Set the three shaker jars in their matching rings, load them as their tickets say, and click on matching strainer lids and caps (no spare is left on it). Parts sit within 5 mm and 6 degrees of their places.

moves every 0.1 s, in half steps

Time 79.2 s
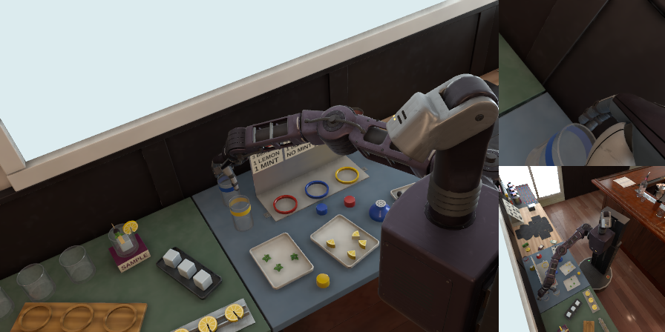C540 R453719496500600499438501579071t513497605i520581605m505581605r492534556l483533550e529656454

R502506498
hold
hold
R500498498t500503500i500495500m500497500
Rt500505500i500493500m500495500
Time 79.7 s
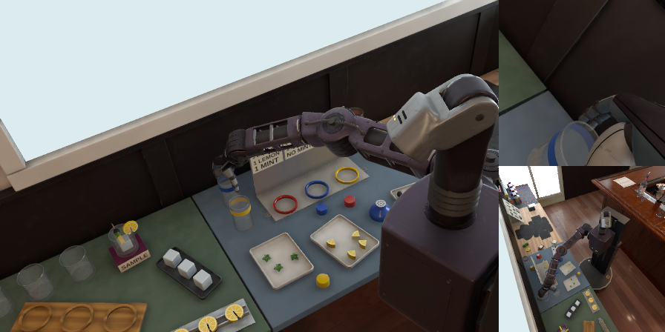C540 R454720496500600500438500579071t513497605i520581605m505581605r492534556l483533550e529657454

Ri500493500m500495500
Rt500504500i500494500m500495500
Rt500504500i500494500m500495500
Rt500504500i500494500m500495500
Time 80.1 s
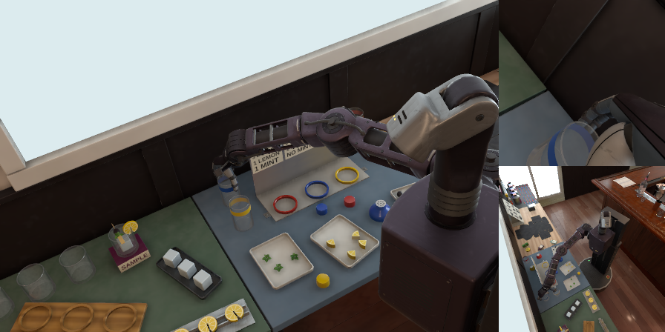C540 R453720496500600500438500579057t513503605i520571605m505574605r492534556l483533550e528657454

Rt500504500i500494500m500495500
Rt500501500i500499500m500495500
Rt500499500m500495500
Rm500495500
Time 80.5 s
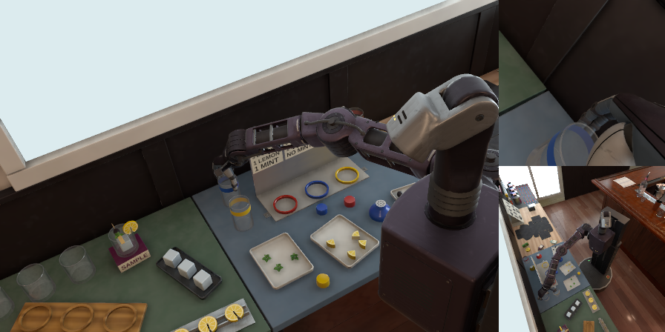C540 R453720496500600500438500579053t513503605i520569605m505569605r492534556l483533550e528657454

Rt500507500i500497500m500498499r500500499
Rt501516500i500493500m500496499r500500497l500500498
Rt501522498i499491499m500493498
Rt501520498l500500498
Ri499490499m500491498r500500498l500500498
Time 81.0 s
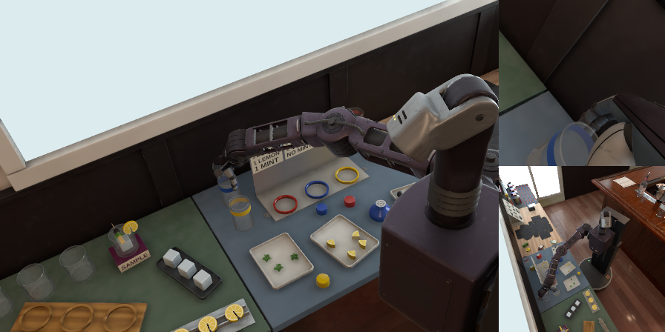C540 R453720496500600500438500579049t513507605i520569605m505569605r492534553l482533548e528657454

Ri499489499r500500498
Rr500500498l501501498
hold
R500480498r500500498l500501498
R502458498502498500500
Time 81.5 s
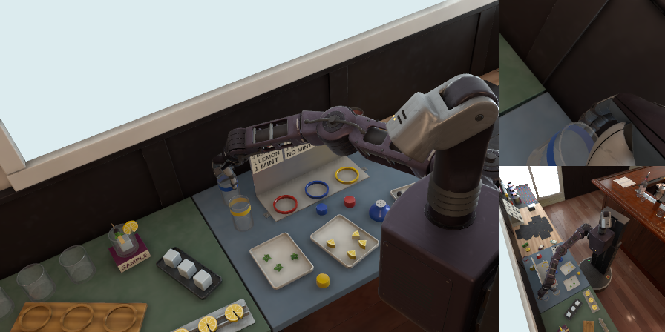C540 R453719496500600500438500579049t513506605i520568605m505568605r492534551l483534545e529656454

R502430498
R502408498500496502500r500501498l500501498
R503398488500492500500
R511402475500488500500
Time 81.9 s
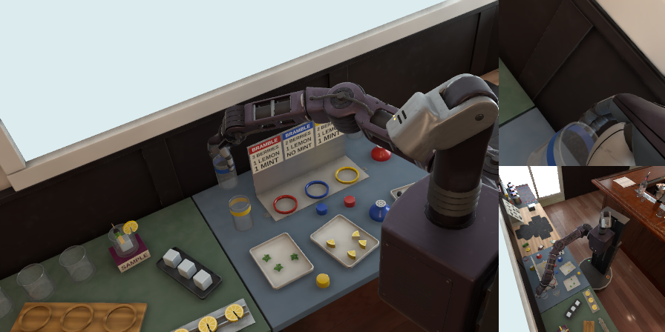C540 R454702496500600501436499577049t513506605i520568605m505568605r492534548l482535543e533644458

R529420456500486500500
R550434439500486500500r499501499e568416528
R574454437498486500500
R591470446498488498500
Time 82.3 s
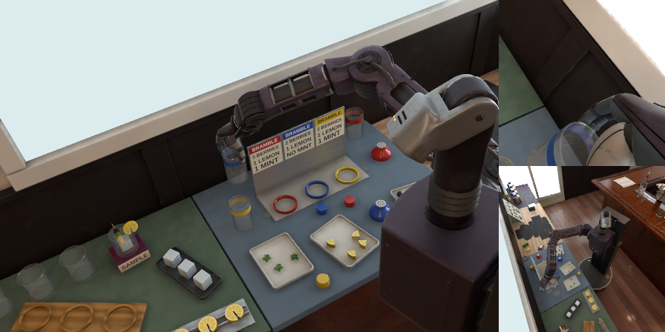C540 R466688484499600501428499569049t513506605i520568605m505568605r491535547l482535543e546628463

R602484464498488498500
R605496476500486500500
R606512490500486500500
R604524500498486498500
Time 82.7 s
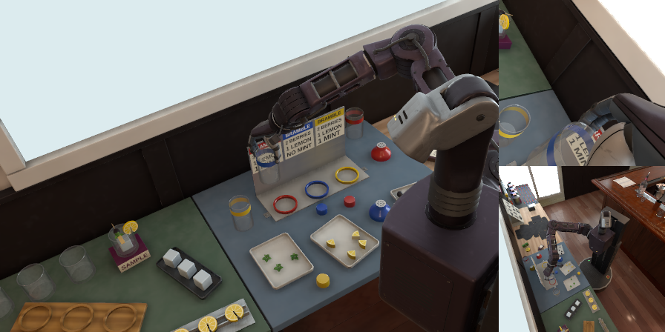C540 R487688480499600501422498562049t513506605i520568605m505568605r491535547l482535543e568623469

R601536512498486498500e606538526
R596544522500488498500
R584556533500488498500e589560515
R573564542500488498500e579562509
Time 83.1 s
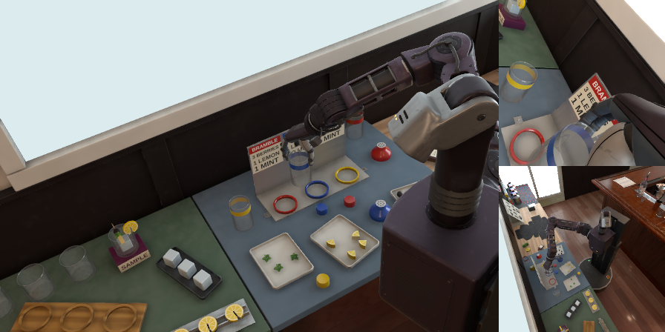C540 R507698485500600500416500554049t513506605i520568605m505568605r491535547l482535543e589632473

R557568549e554554505
R545568549e536548502
R529560540e522542501
R516546529500500500500
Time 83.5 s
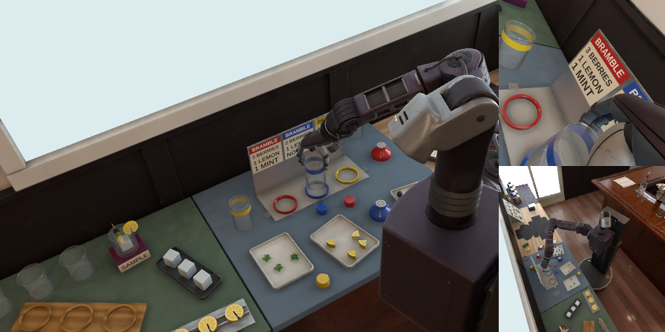C540 R515712495500600500415500553049t513506605i520568605m505568605r491535547l482535543e597643474

R507526516
hold
hold
hold
hold
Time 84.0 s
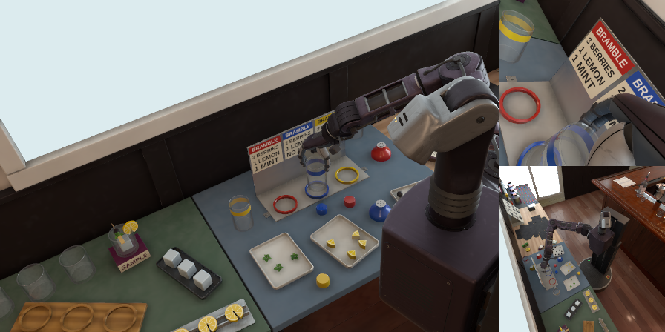C540 R516714496500600500415500553049t513506605i520568605m505568605r491535547l482535543e597645474

R498506498
R496516498
R496518498
R498516498
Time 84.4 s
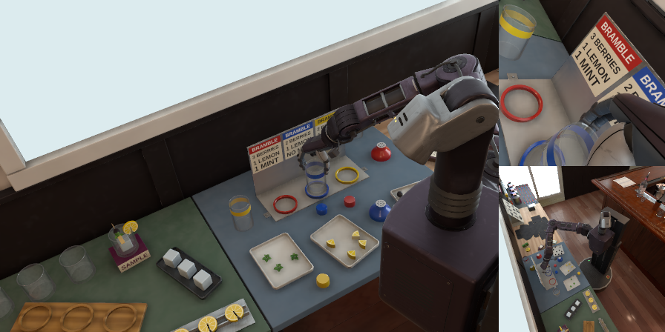C540 R515717496500600500415500553049t513506605i520568605m505568605r491535547l482535543e596646474

R500512498
R500508498
R500502498
hold
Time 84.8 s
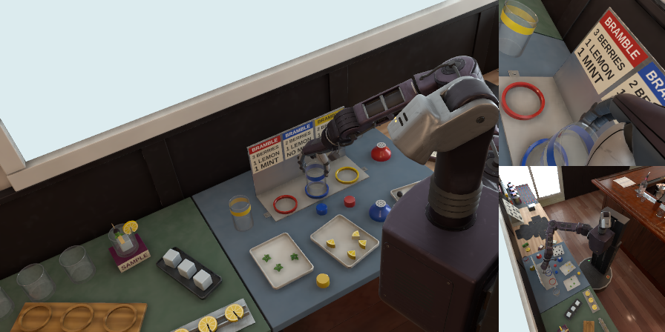C540 R515719496500600500415500553049t513506605i520568605m505568605r491535547l482535543e595647474

hold
Rt500510500i500495500m500496500
Rt501500500i500499500m500499500
Rt500498500i500502500m500502500
Rt500496500i500504500m500504500
Rt500491500i500513500m500513500r500500501l500499501
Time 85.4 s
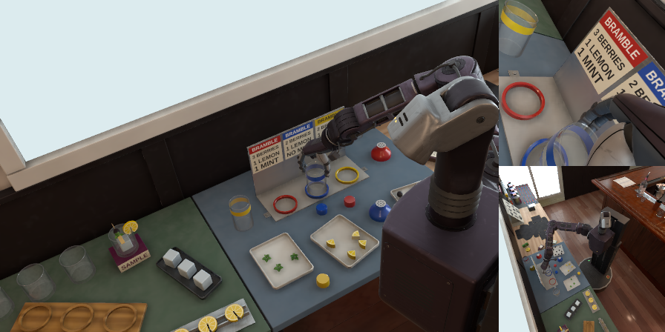C540 R515719496500600500415500553053t513504605i520570605m505570605r491535547l482535543e596647474

Rt500491500r500498503l501498502
R500500498t500496500m500508500r500499505l500498504
Ri500502500l500499503
Rr500500502
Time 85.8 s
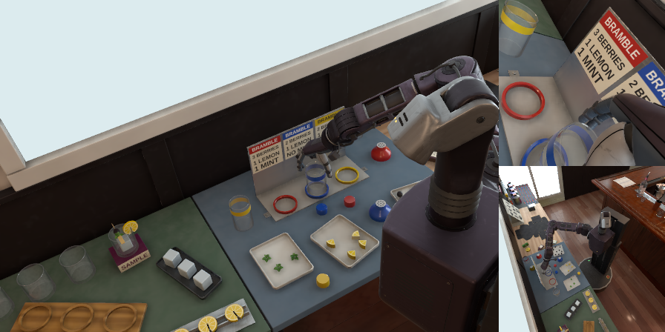C540 R515719496500600500415500553073t513496605i520582605m505582606r491534551l482533546e596647474

Rr500500502l500501503
hold
Rr500500502
Rr500500502l500500501
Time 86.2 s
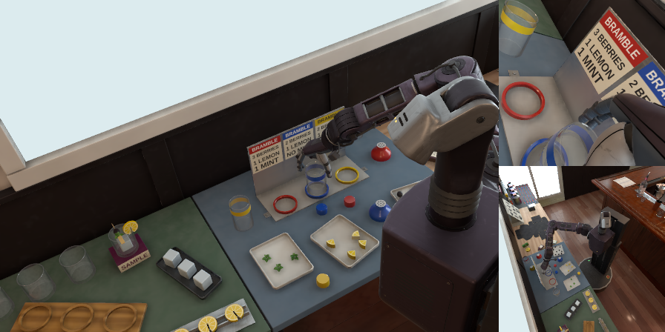C540 R515719496500600500415500553072t513497605i520582606m505582606r491534554l482534549e596647474

R500488498
R500468498
R492448494500502500500
R481434487500508500500
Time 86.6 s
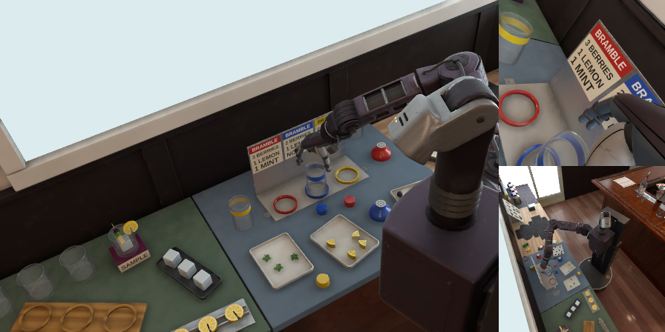C540 R515713496500600500415500553072t513497605i520582606m505582606r491534555l481534549e596645474

R458440476500514500500
R432460466500516500500
R413482457500518500500e414482505
R407492454500518500500
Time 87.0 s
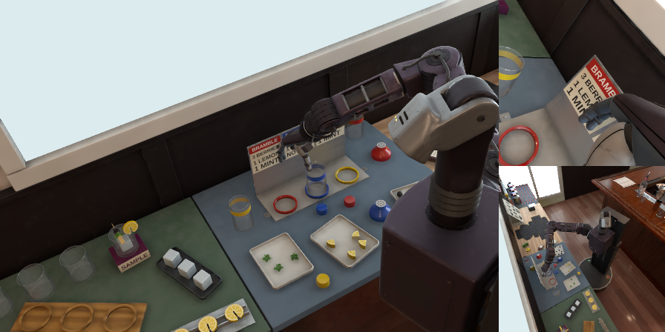C540 R500704489500600500423500564072t513497605i520582606m505582606r491534555l481534549e585640475

R409496453500518500500
R411502453500518500500
R411504453502520500500
R411508453502520500500
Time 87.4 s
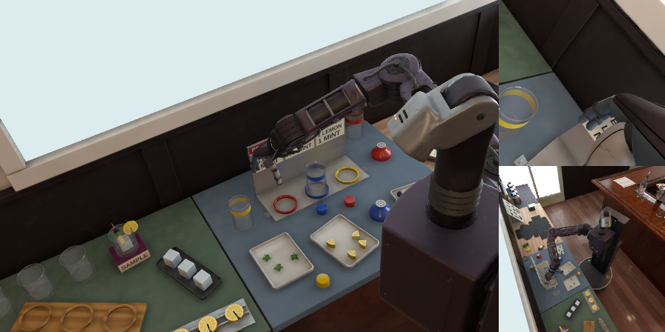C540 R483705481500600500431500573072t513497605i520582606m505582606r491534555l481534549e564640473

R413514455500516502500
R417520457500510502500
R432524464500506500500
R454528475
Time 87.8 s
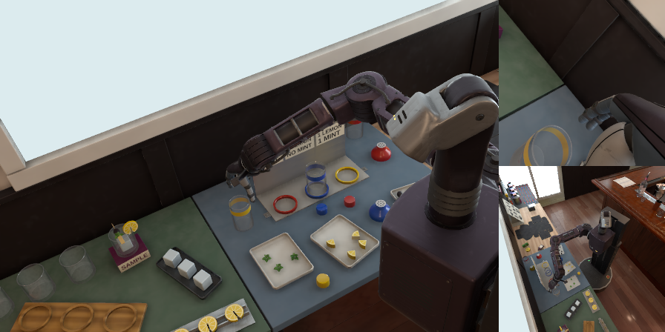C540 R465710473501600499438501579072t513497605i520582606m505582606r491534555l481534549e545644466

R475524485
hold
hold
R500498498
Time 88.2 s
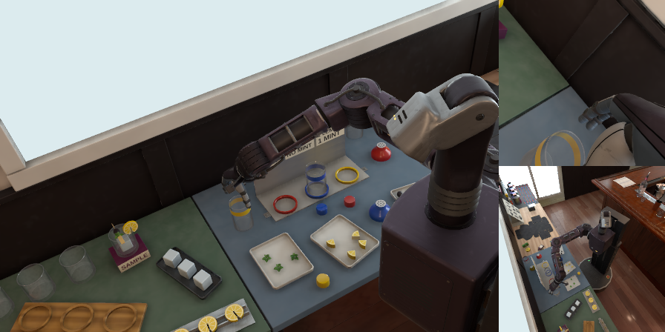C540 R463712472500600500438501579072t513497605i520582606m505582606r491534555l481534549e541647464

hold
R500510498
R500528498
R500536498502500502500
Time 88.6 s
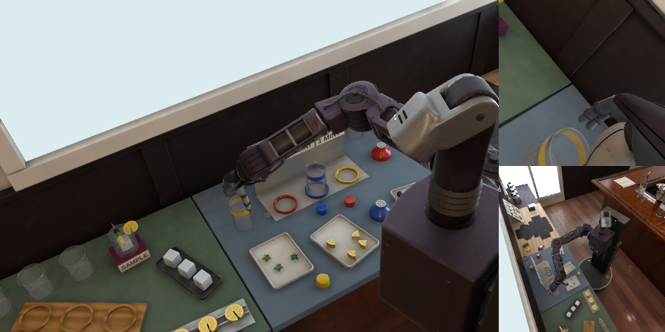C540 R463716472500600500438500579072t513497605i520582606m505582606r491534555l481534549e541649464

R500532498
R500522498
hold
hold
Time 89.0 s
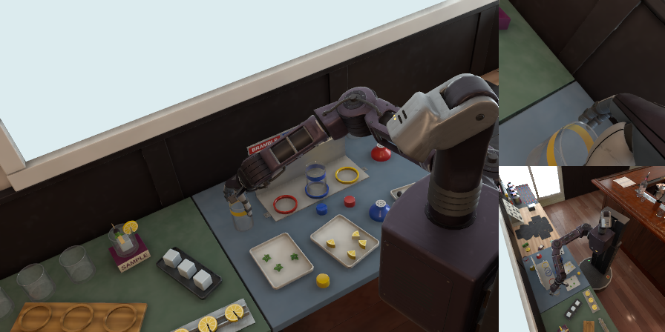C540 R462720472499600500438499579072t513497605i520582606m505582606r491534555l481534549e540652464

hold
Rt500504500i500496500m500496500l501499501
hold
Ri500496500m500496500
Rt499503500i500496500m500495500
Rt499503500i500496500
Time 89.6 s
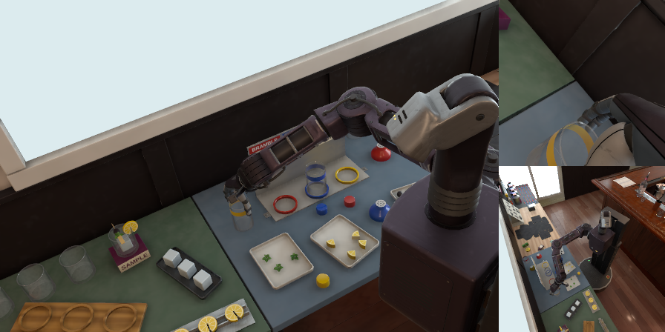C540 R462720472499600500438499579063t513501605i520577606m505577606r491534555l482533550e540652464

Rt500503500i500496500m500495500
Rt500503500i500496500m500495500
Rt500503500i500496500m500495500
Rt500503500i500496500m500495500
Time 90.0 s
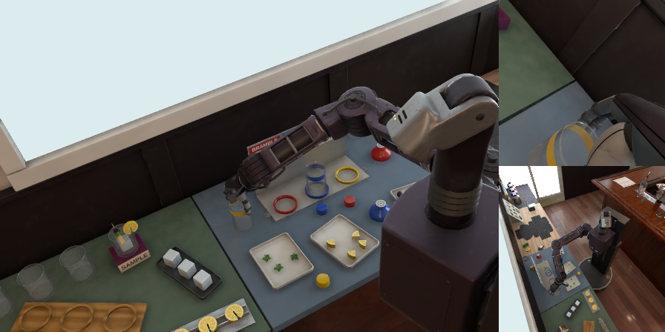C540 R462720472499600500438499579055t513504605i520572606m505572606r491534555l482533550e540652464

Rt500503500i500496500m500495500
Rt500498500i500496500m500500499
Rt500499500i500500499m500499500
Rt500508500i500498500m500496499l500500499
Rt501516499i499495500m500492499r500500497l500500498
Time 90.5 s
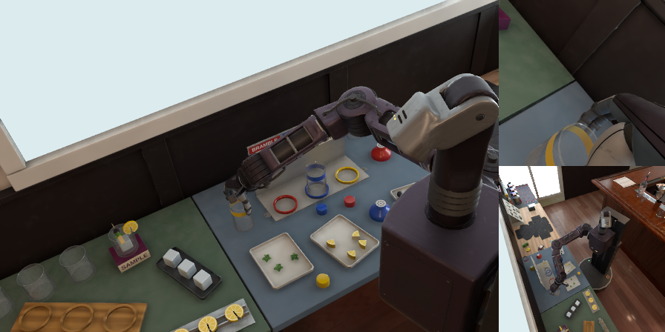C540 R462720472499600500438499579052t513504605i520569605m505569605r491534555l482533550e540652464

Rt501519499i499491500m500490498
Ri499491499l501500498
Rt500518498i499490499m500489498r500500498l501501498
Rr500500498
Rt500519498r500500498l500500498
hold
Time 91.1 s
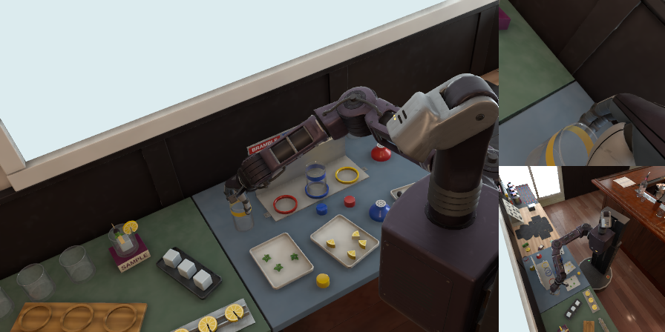C540 R462720472499600500438499579049t512506605i520568606m505568605r492534551l482533546e540652464

Rt501519498r500500498l500500498
R500488498
R500466498500500498500
R502440500r500501498l500501498
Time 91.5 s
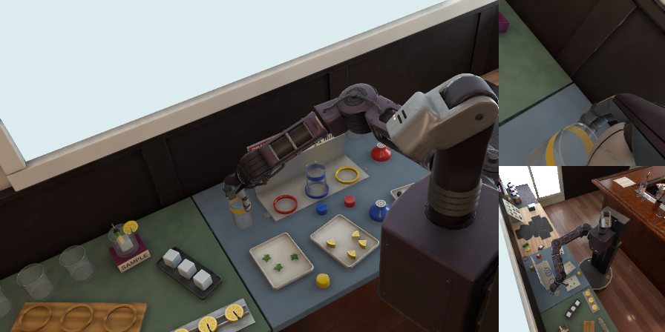C540 R462717472500600500438500578049t512506605i520568606m505568605r492534549l482534545e541650464

R508416502
R527408510e533438514
R553420523
R574438536
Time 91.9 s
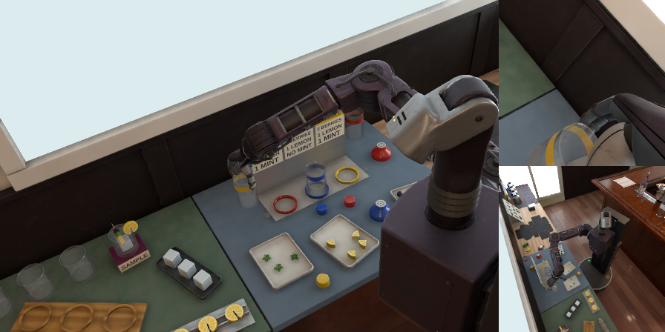C540 R470699475500600501438500578049t512506605i520568606m505568605r492535547l482534543e548639467

R587454541r500501499l500501500
R593466542
R593474542
R593480544500506500500
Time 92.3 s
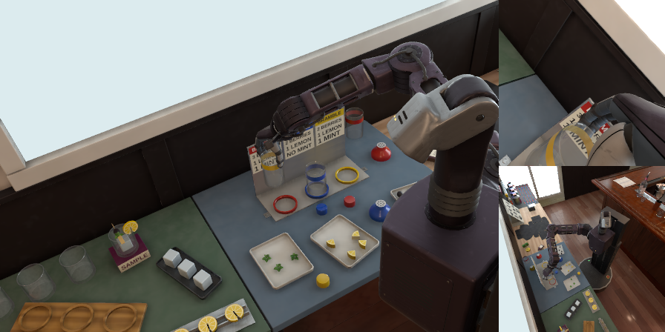C540 R487693483500600500438500578049t512506605i520568606m505568605r492535547l482535543e568634473

R593484544500516500500
R591488543500526498500
R591494543500532498500e570496500
R591498543500536500500
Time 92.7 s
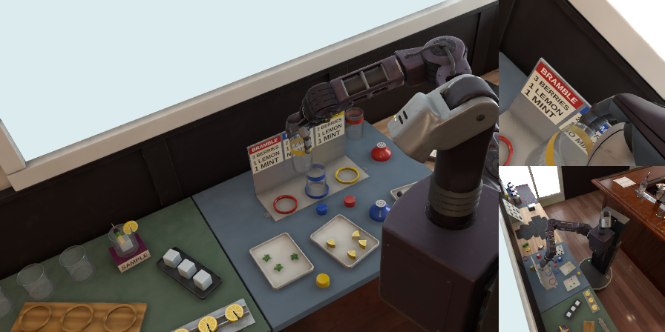C540 R509691494500600500455500589049t512506605i520568606m505568605r492535547l482535543e585634474

R591502543500538500500
R589506543500536498500
R589512543500536498500
R587522539500536500500
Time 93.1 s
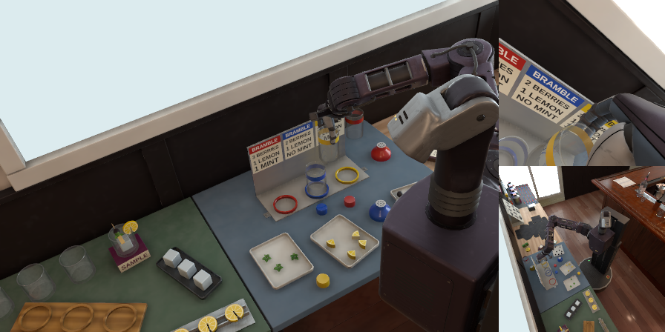C540 R528693503500600500479500598049t512506605i520568606m505568605r492535547l482535543e599636472

R580536535500538500500
R562556528500534498500
R531576514502526498500e496520504
R508578504502516498500
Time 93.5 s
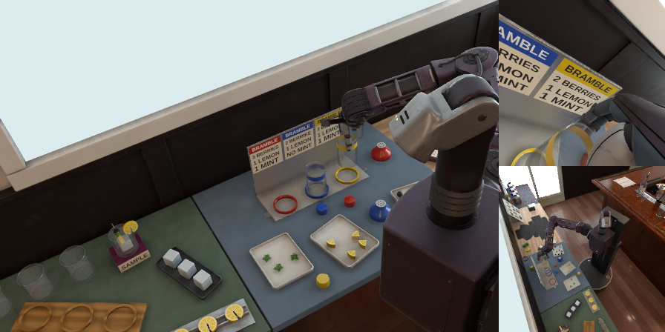C540 R539704508500600500500500600049t512506605i520568606m505568605r492535547l482535543e604642472

R498562498
R500540496500502500500
hold
R500500498
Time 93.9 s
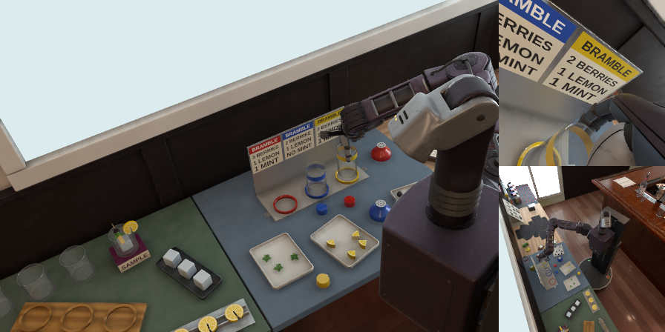C540 R539714508500600500503500600049t512506605i520568606m505568605r492535547l482535543e601645473

hold
hold
R500508500
R500516502
R500520502
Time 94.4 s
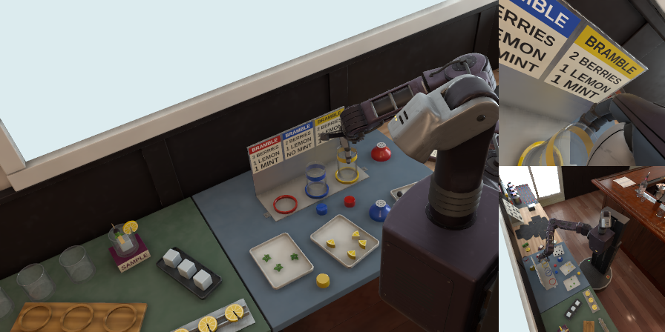C540 R539716508500600500503500600049t512506605i520568606m505568605r492535547l482535543e600646473

R498516500
R500512498
R500506496
R500502498
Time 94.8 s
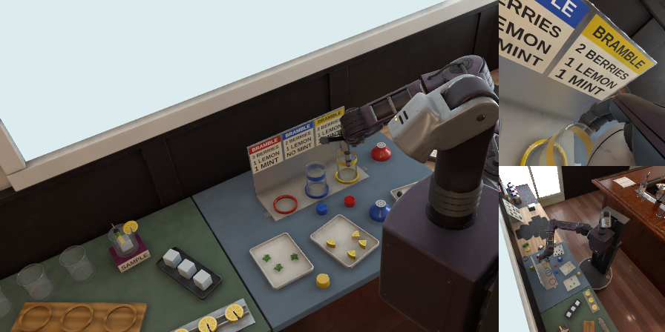C540 R539719508500600500503500600049t512506605i520568606m505568605r492535547l482535543e599647473

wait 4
Rt500515499i500493499m500492498r500501500
Rt500505500i500498500m500497500r500501500
Rt500499500i500501500m500501500r500499500
Rt500497500i500504500m500503500r500499500
